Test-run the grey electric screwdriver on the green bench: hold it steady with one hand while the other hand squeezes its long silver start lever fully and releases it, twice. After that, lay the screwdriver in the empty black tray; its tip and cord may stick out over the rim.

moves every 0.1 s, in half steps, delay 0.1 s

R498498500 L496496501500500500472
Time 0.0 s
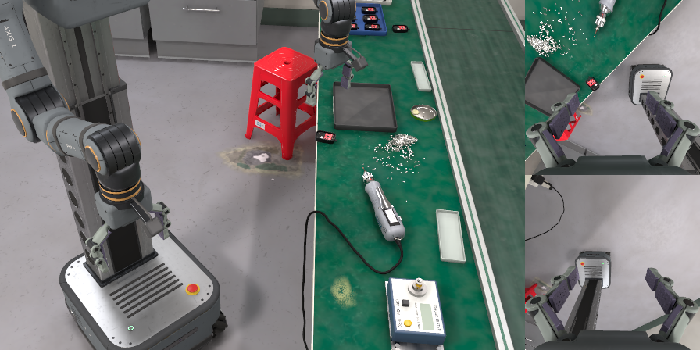C541 R444695417500600500424500435106e394663475 L540700548500600500424500435106e503628620

L503498494498502500500
L511498481496506497500
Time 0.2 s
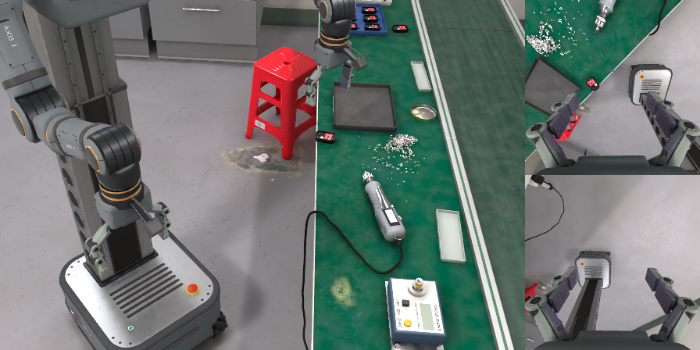C541 R444695416500600500424500435106e394663475 L540699548500600500424500435104e503629619

L528500459495512495500
L542500433491520495500
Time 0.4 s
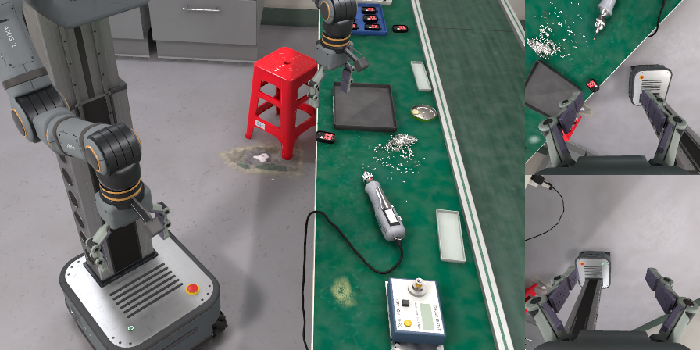C541 R444694416500600500424500435106e394663475 L541700546500600499423499436088e503631619

L555502409489526494500
R496500499 L564502392485530492500
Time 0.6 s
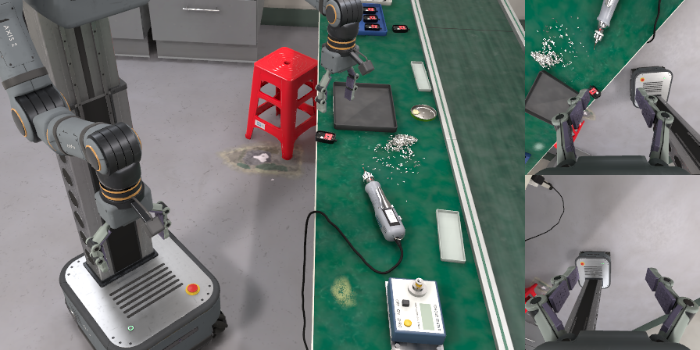C541 R444694417500600500424500435106e394663475 L545700541501600496419499441078e501640614

L566502386485532490500
L569502384485534490500
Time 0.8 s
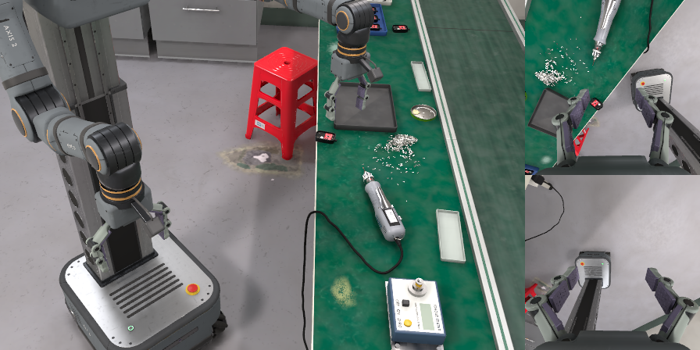C541 R444695416500600500424500435106e394663475 L551700532502600492415497448078e499650603

L568500386485534490500
L570500387483532490500
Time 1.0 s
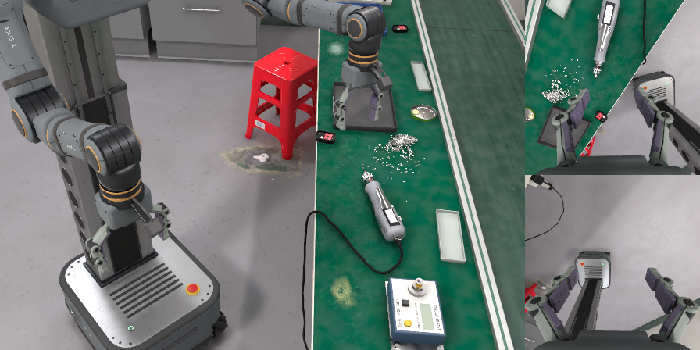C541 R444695416500600500424500435106e394663475 L557701523503599487410497457078e499655591

L570500389483532490500
R498498502 L568500392484530488500
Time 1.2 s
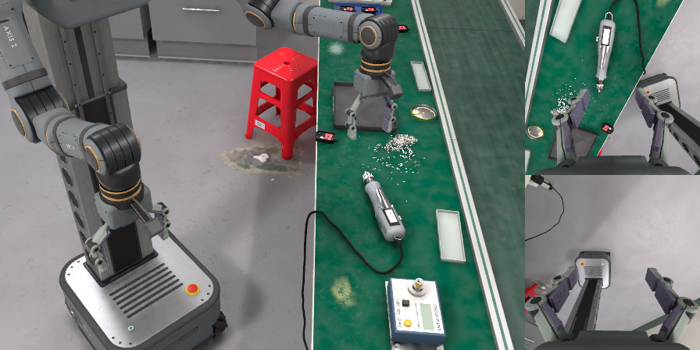C541 R444695416500600500424500435106e394663475 L563701513503598483406497465078e500656580

L557500407487526490500
L542498429489520490500
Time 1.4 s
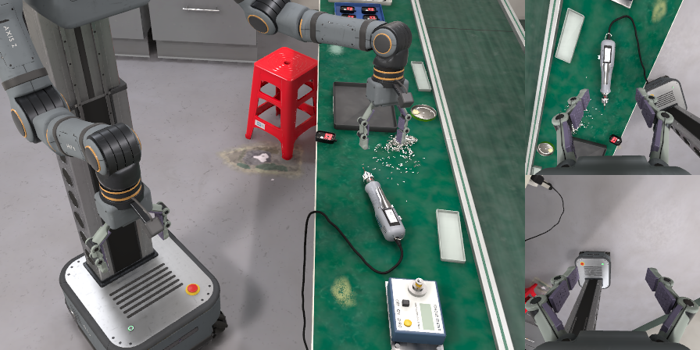C541 R444695416500600500424500435106e394663475 L569702504503597478403498474078e502654570

L526496457493512493500
L511496479
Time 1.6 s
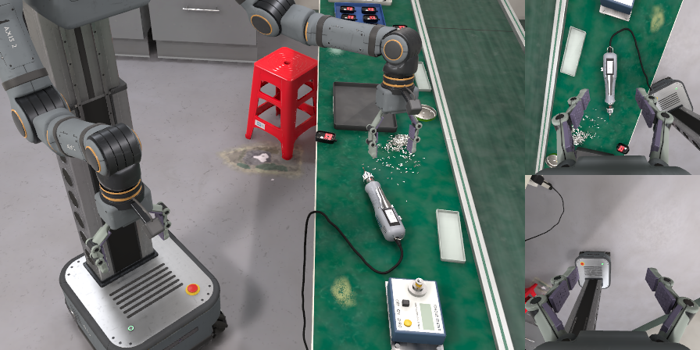C541 R444695416500600500424500435106e394663475 L572702498504597475402498480078e504651562

hold
hold
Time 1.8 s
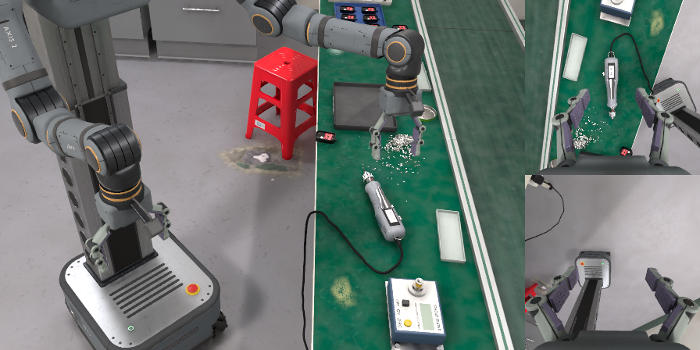C541 R444695416500600500424500435106e394663475 L573702497504596474402499481078e504650560

hold
hold
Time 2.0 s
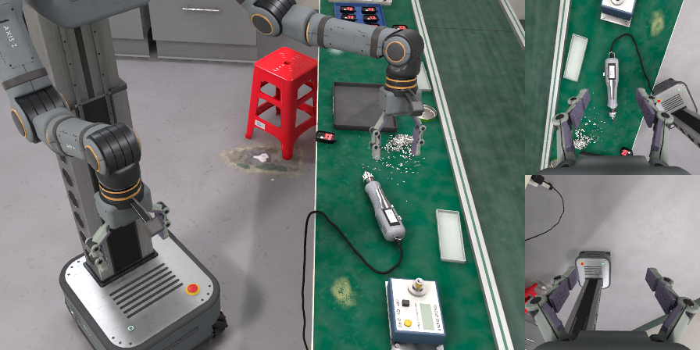C541 R444695417500600500424500435106e394663475 L573702497505596474402500481078e504650560

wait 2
L496496501
L495494503
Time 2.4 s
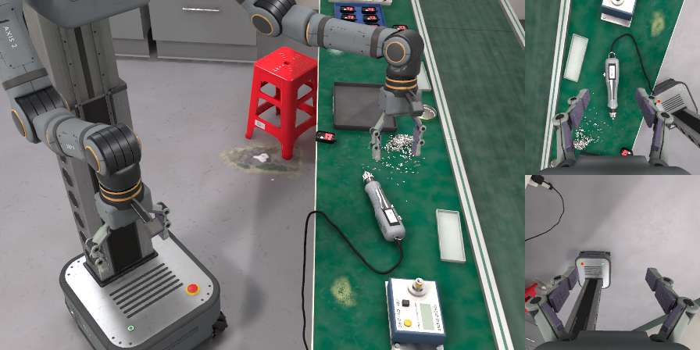C541 R444695416500600500424500435106e394663475 L573702497505596474402500481078e504650560

hold
hold
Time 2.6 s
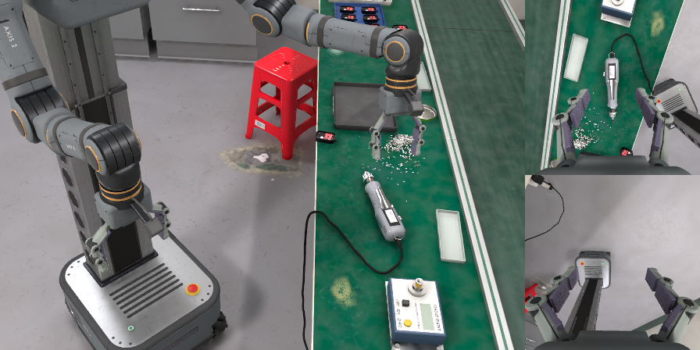C541 R444695416500600500424500435106e394663475 L573701497505596474402500481078e504650560

hold
R498500502
R498508502e503506496 L498506502e501506494
R498522502e503520496 L498520502e501520494
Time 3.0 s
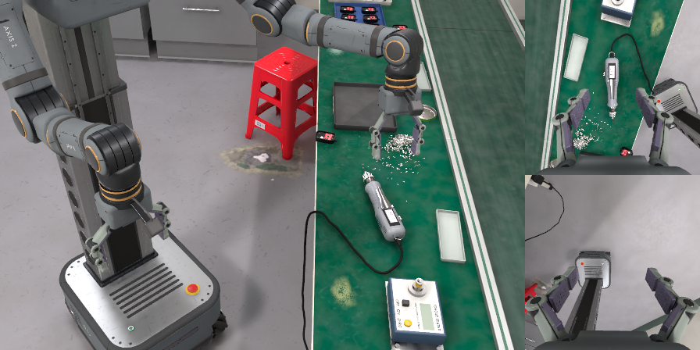C541 R444695416500600500424500435106e394663475 L573701497505596474402500481078e504650560

R496538501e501538496 L496538501e501536494
R498554500e500548498 L496554499e501548492
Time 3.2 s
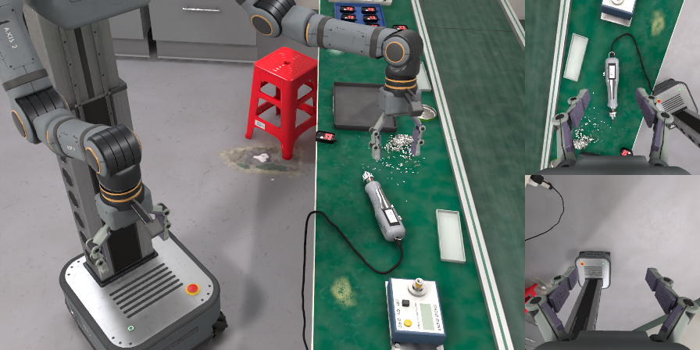C541 R444696417500600500424500435106e394665475 L573702497505596474402500481078e504651560

R498562500e500554498 L496562499e499552492
R498564500e500554498 L498562500e501552492
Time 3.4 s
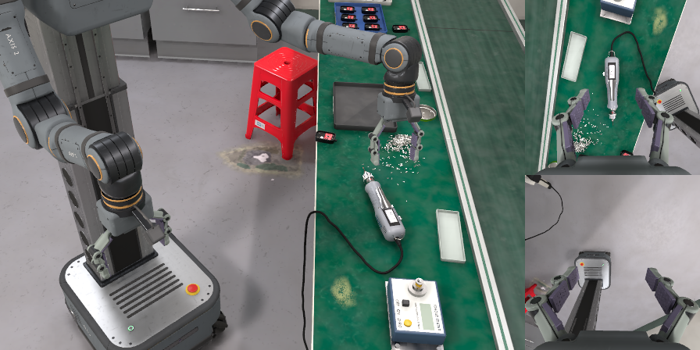C541 R444700417500600500424500435106e394668476 L573707497505596474402500481078e504655560

R498558500e500554498 L498556502e501552494
R498552502e502552498 L498550502e501552494
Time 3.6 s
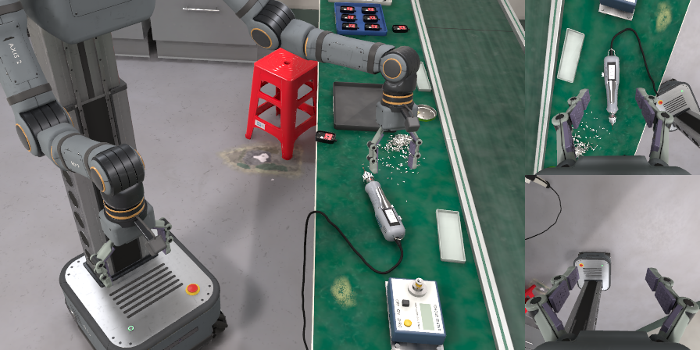C541 R444706416500600500424500435106e394673476 L573712497505596474402500481078e504660560

R496550501e502552498 L496550501e501552494
R496548501e503552496 L496548501e501550494
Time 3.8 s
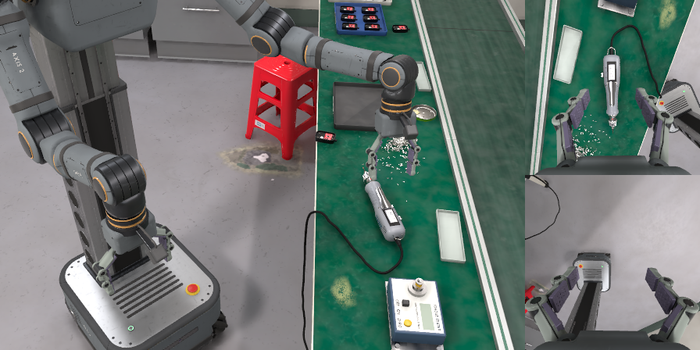C541 R444711416500600500424500435106e394678476 L573717497505596474402500481078e504664560

R498552502e503552496 L498552502e501550494
R498550500e503552496 L498550502e501550494
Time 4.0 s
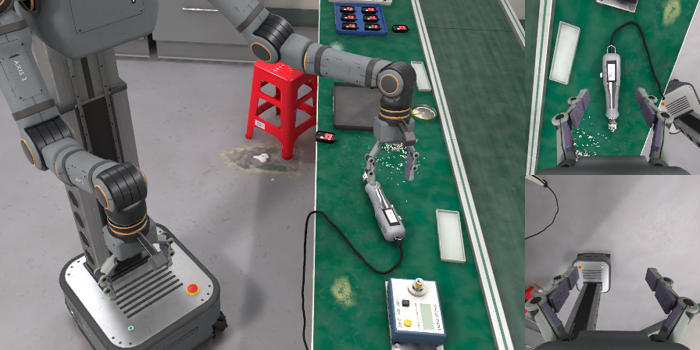C541 R444715417500600500424500435106e394682476 L573721497505596474402500481078e504669560

R498548500e503552496 L498548502e503550494
R498538500e505550495 L498536500e503550496
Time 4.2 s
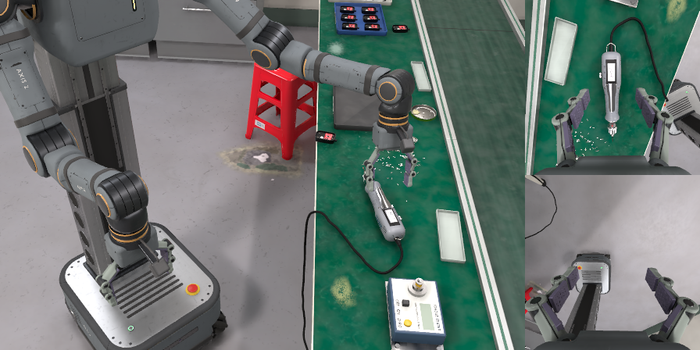C541 R444719417500600500424500435106e394687476 L573726497505596474402500481078e504673560

R498524502e505536495 L496522499e503536496
hold
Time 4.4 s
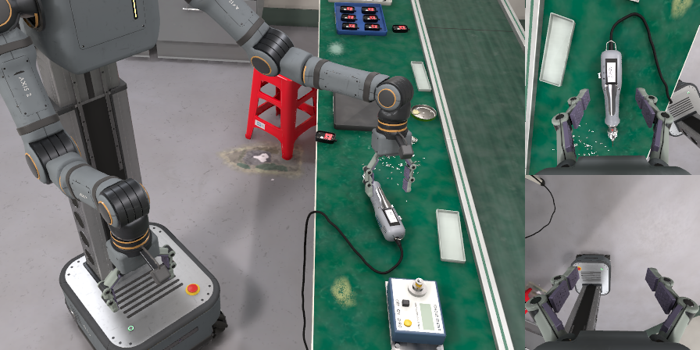C541 R444724416500600500424500435106e394693475 L573731497505596474402500481078e504680560

L498500502
hold
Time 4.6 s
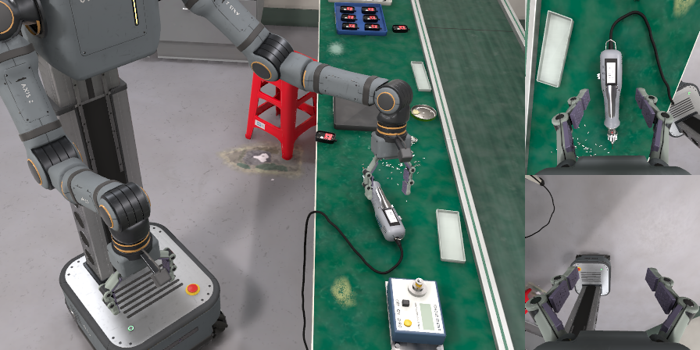C541 R444724416500600500424500435106e394693475 L573731497505596474402500481078e504680560

hold
hold
